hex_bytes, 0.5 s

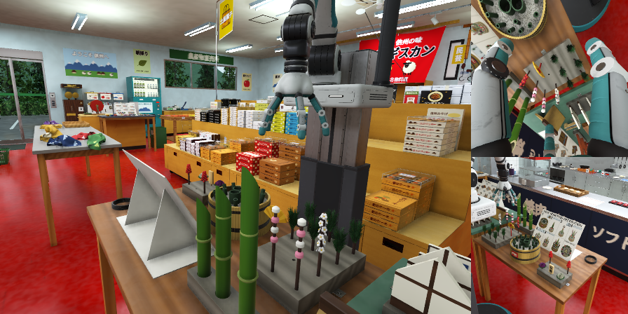R 156 78 710, 0 100 0, 64 0 -77, 158, tips 0 -90 147, 85 -28 147, 53 73 147, -53 73 147, -85 -28 147. Base. Camera 1190, 0 22 98, 100 -2 0

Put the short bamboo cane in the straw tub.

8047FE7FE800800800000800800800800800800800800800800800800800800800796C4977B
